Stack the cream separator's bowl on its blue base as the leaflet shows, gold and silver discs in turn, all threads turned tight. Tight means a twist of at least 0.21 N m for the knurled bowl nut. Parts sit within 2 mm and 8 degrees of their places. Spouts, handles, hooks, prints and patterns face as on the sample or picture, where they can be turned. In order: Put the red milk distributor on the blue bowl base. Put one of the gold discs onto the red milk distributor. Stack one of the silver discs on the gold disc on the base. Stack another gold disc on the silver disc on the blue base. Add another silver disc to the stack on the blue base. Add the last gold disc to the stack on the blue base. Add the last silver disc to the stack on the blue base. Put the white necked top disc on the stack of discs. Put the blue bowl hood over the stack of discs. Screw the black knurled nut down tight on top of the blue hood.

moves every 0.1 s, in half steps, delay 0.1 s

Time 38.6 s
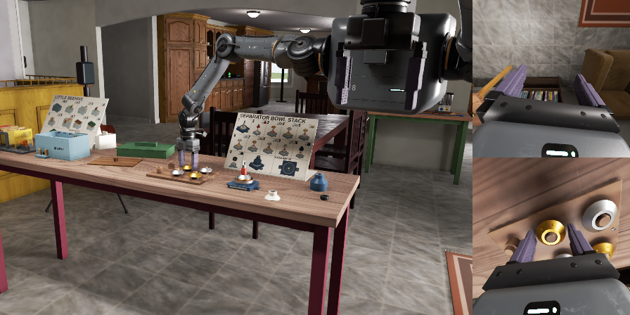C514 R453620665500600500582500443063e498492638 L558520404500600500582500443094e616455453

hold
R500500500500500500497
hold
R500500500500500500497
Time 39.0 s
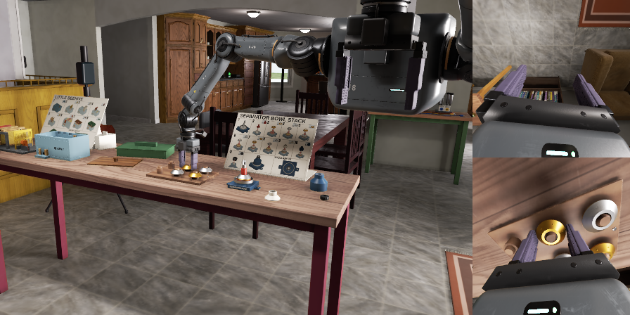C514 R453620665500600500582500443057e498492638 L558520404500600500582500443094e616455453

hold
R500496500500500500497
R500476500
R502452500
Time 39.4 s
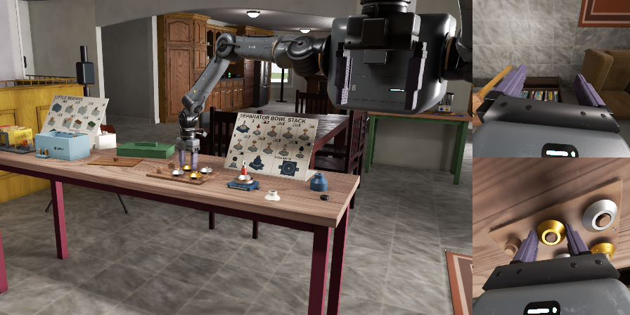C514 R453620665500600500582500443055e498492638 L558520404500600500582500443094e616455453

R504428498
R511416491500500500497
R532426477
R558446459e551434517
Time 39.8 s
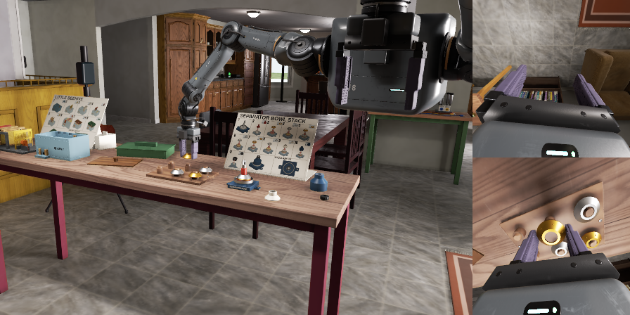C514 R454605665499600501582501443055e504479641 L558520404500600500582500443094e616455453

R577470447498500498500
R584488441
R586496438
R588496436
